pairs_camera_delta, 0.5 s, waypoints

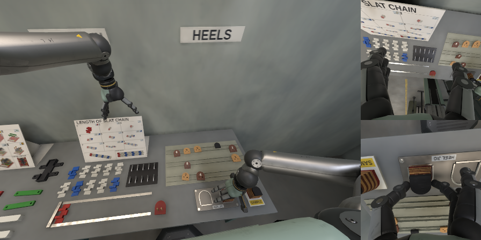R 260 391 635, 0 72 70, -99 7 -8, 42, tips 0 -31 145, 23 82 144, 0 29 146, -23 82 144. L -301 -38 611, 0 72 69, 99 -10 10, 126, tips 0 76 145, 23 -74 147, 0 -74 147, -23 -74 147. Base. Camera 1593, 0 -72 -69

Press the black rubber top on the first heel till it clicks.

R: position x=+1 y=-5 z=-6 grip=+5 thumb thumb_x=+0 thumb_y=-3 thumb_z=+0 index index_x=+0 index_y=+17 index_z=-11 middle middle_x=+0 middle_y=+3 middle_z=+0 ring ring_x=+0 ring_y=+18 ring_z=-12 | L: position x=+0 y=+0 z=+0 rotation rx=+0.1 ry=+0.0 rz=+0.0 | base forward=+0 left=+0 turn_left=+0.0
